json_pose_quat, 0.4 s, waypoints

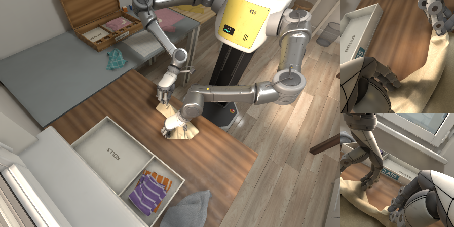R 647 -67 75, 23 17 -96, 97 0 23, 0, tips 18 48 133, 26 59 136, 7 58 135, -11 52 131. L 720 65 28, -21 21 -95, -67 68 30, 67, tips 12 -9 134, 25 -91 135, 7 -92 135, -11 -93 131. Base. Camera 1082 261 774, -46 -31 -83, -63 77 6
{"right": {"position": [0.647, -0.067, 0.075], "rotation": [0.022, 0.694, 0.706, 0.141], "gripper": 0.000, "thumb": [0.018, 0.048, 0.133], "index": [0.026, 0.059, 0.136], "middle": [0.007, 0.058, 0.135], "ring": [-0.011, 0.052, 0.131]}, "left": {"position": [0.720, 0.065, 0.028], "rotation": [0.057, 0.376, -0.914, -0.140], "gripper": 0.067, "thumb": [0.012, -0.009, 0.134], "index": [0.025, -0.091, 0.135], "middle": [0.007, -0.092, 0.135], "ring": [-0.011, -0.093, 0.131]}, "base": [0.000, 0.000, 0.000]}

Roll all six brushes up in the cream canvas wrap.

{"right": {"position": [0.667, -0.067, 0.081], "rotation": [-0.002, 0.698, 0.706, 0.119], "thumb": [0.020, 0.068, 0.123], "index": [0.022, 0.044, 0.130], "middle": [0.006, 0.052, 0.132]}, "left": {"position": [0.720, 0.066, 0.026], "rotation": [0.058, 0.376, -0.914, -0.142], "gripper": 0.069, "index": [0.025, -0.095, 0.135], "middle": [0.007, -0.093, 0.135]}}
